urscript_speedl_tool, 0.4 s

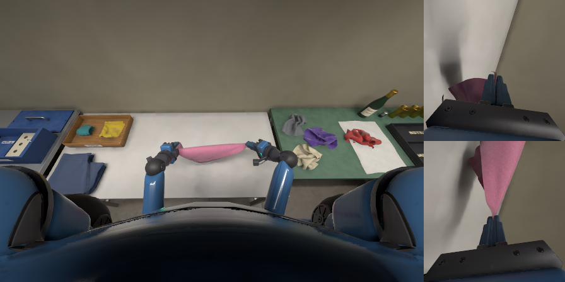R 200 674 366, -50 59 64, -47 -80 37, 2. L -193 679 367, 15 59 79, -8 -79 61, 6. Base. Head 0 60. Camera 946, 0 87 50, 100 0 0

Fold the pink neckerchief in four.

speedl(in_tool([0.002, -0.006, 0.001, -0.04, 0.05, 0.08]), a=5) # right
rq_move(255) # right
speedl(in_tool([0.000, 0.000, -0.004, -0.07, 0.07, 0.06]), a=5) # left
rq_move(236) # left
set_base([0.000, 0.000, 0.000])
set_head([0.00, 0.00])
